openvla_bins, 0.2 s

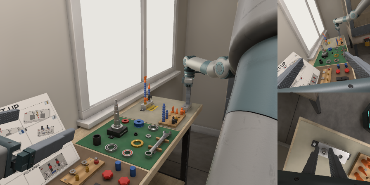R 319 57 1344, 2 95 31, -29 31 -91, 29. L -205 67 431, 25 -9 96, 94 26 -22, 128. Base. Camera 525, -1 -95 -31

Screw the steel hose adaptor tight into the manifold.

129 128 128 125 49 102 57 128 128 128 128 128 128 255 128 128 128
